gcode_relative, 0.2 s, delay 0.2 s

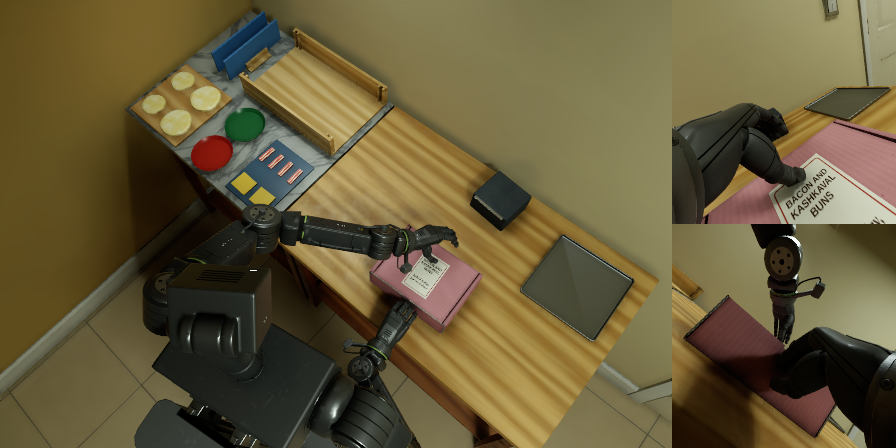R 394 -135 46, 79 -6 -62, 61 -4 79, 14, tips 13 26 105, 17 52 105, 3 52 105, -10 53 102, -24 55 92. L 568 -165 105, 14 -51 -85, -84 38 -37, 54, tips 13 -7 105, 18 -74 105, 3 -73 105, -10 -74 103, -23 -73 92. Base. Camera 11 -268 1382, 34 28 -90, 51 -86 -7

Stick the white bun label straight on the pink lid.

T1 G91 G1 X0.0 Y0.0 Z0.0 A0.0 B0.0 C0.0 S14.4
T1 M100 (middle) 0.4 1.1 -0.7
T2 G91 G1 X-15.4 Y2.9 Z0.0 A0.0 B0.0 C0.0 S62.2
T2 M100 (thumb) 0.2 2.3 -0.8
